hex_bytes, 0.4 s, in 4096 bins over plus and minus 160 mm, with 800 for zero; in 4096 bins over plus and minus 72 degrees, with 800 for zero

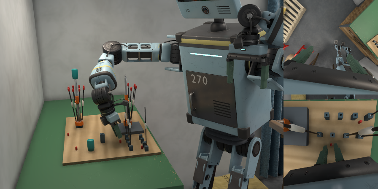R -130 569 1469, 29 95 14, 44 0 -90, 21. L 327 247 1061, 0 100 0, -65 0 76, 110. Base. Camera 625, -1 25 97, 100 4 0

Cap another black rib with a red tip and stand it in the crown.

7F98048507F9801804CE8803800804800800800000800800800
